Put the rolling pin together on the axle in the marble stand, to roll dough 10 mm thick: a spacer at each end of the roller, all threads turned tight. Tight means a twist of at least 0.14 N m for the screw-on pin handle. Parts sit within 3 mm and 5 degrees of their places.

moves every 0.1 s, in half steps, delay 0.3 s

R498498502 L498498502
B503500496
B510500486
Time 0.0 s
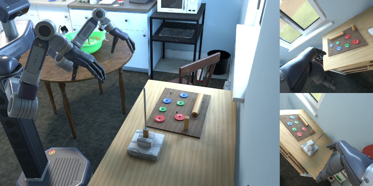C534 R443626467500600500600500495096t515488623i521606624m504606625r487607622l472604602e384638441 L470650581500600500400500505096t515512623i521394624m504394625r487393622l472396602e396647551

B520499472
B530498459
B539497449
B545496440
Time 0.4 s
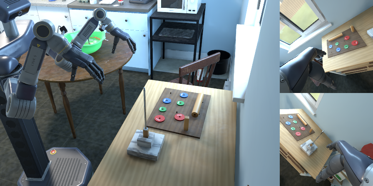C534 R443625462500600500600500491096t515488623i521606624m504606625r487607622l472604602e383638438 L474650575500600500400500509096t515512623i521394624m504394625r487393622l472396602e400647547

B549495433
L494498502 B550494430
B551495430
B549495433
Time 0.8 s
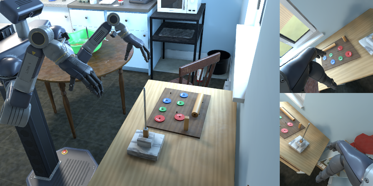C534 R444626439499600500596501473096t515488623i521606624m504606625r487607622l472604602e380638427 L495651545500600500404500527096t515512623i521394624m504394625r487393622l472396602e416647531

B545496438
R498498506 B539496447
B531498457
B522498469
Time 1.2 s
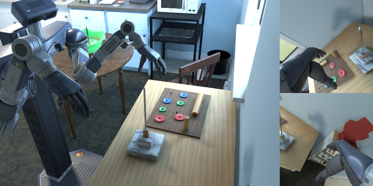C534 R438626413500600501589501454096t515488623i521606624m504606625r487607622l472604602e373638414 L510651506500600500411500546096t515512623i521394624m504394625r487393622l472396602e430647509

B512499483
hold
hold
hold
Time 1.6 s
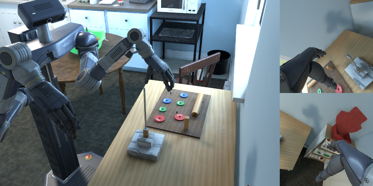C534 R434626401500600501584501446096t515488623i521606624m504606625r487607622l472604602e368638409 L514650487500600501416500554096t515512623i521394624m504394625r487393622l472396602e435647497

hold
hold
hold
hold
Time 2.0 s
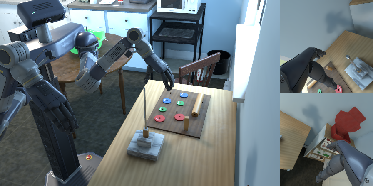C534 R433625402500600500584500446096t515488623i521606624m504606625r487607622l472604602e369638409 L513650488500600500416500554096t515512623i521394624m504394625r487393622l472396602e435647498

hold
hold
Li499500500m500505500r500501500
Li497500500m500529496r500518501l500505503
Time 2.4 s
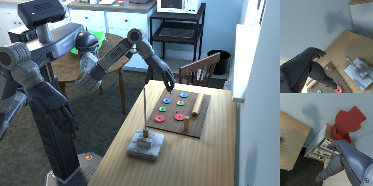C534 R433626401500600501584500446096t515488623i521606624m504606625r487607622l472604602e369638409 L514650487500600500416500554096t515512623i521394624m504394625r487393622l472396602e435647498

R500500502 L500500502i496500500m501553477r500547490l503533506
Li495500500m502552460r502562461l507560489
Lm502530456r503543450l507557460
Lm501510472r502517458l502529455
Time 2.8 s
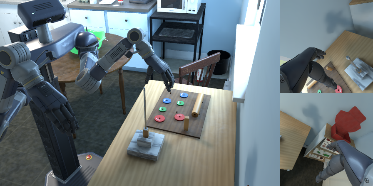C534 R433626401500600500584500446096t515488623i521606624m504606625r487607622l472604602e369638409 L514650487500600500416500554087t515512623i518394624m504426619r487416622l473406607e435647498

Lm500501489l501505470
Lm500501497
Lr500500498l500500496
Lr500500499l501500498
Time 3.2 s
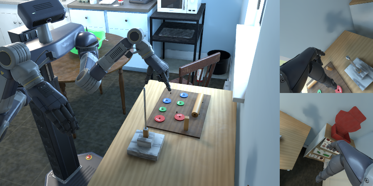C534 R433626401500600500584500446096t515488623i521606624m504606625r487607622l472604602e369638409 L514650487500600500416500554072t515512623i515395624m506456576r490459568l478462564e435647498

L502496504
L508490507496500496500e512500501
L515482511494500494500e520504502
Re502498500 L521474514493500491500e530508506
L525466516491500487500e537514509
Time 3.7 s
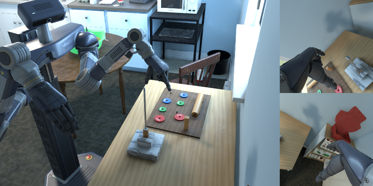C534 R433626401500600500584500446096t515488623i521606624m504606625r487607622l472604602e369638409 L514650487500600500416500554072t515512623i515395624m506456575r490460566l479461560e436647498

L529460518489500483500e543514511
L530454520487502481500e545514514
L532448525488502479500e553516518
L532442527488504475500e562518525
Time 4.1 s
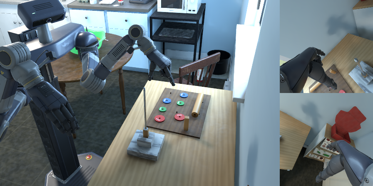C534 R434626401500600500584500446096t515488623i521606624m504606625r487607622l472604602e369638409 L520644490509599494416510554072t515512623i515395624m506456575r490460566l479461560e443649500

L528440526490508473500e568520531
L524440526494510471500e569520538
L520440526496512470500e571518544
L514446525501514468500e572522552
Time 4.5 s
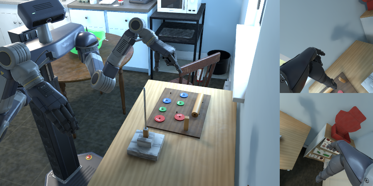C534 R433626401500600500584500446096t515488623i521606624m504606625r487607622l472604602e369638409 L527632494526596485421529554072t515512623i515395624m506456575r490460566l479461560e456653505

L506454523504516468500e572526560
L503464518508518471500e573524570
L501480516512518473500e572526582
L501498514514516477500e567532594
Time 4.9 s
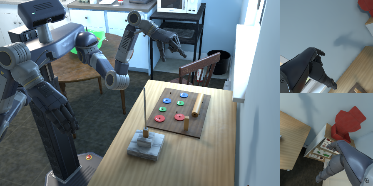C534 R433626401500600500584500446096t515488623i521606624m504606625r487607622l472604602e368638409 L532619498546587482436546561072t515512623i515395624m506456575r490460566l479461560e472657516

L501516512513514483500e560532603
L503536512515514491500e552532608
L505554512512512501500e541530614
L505570516509508509500e529530615
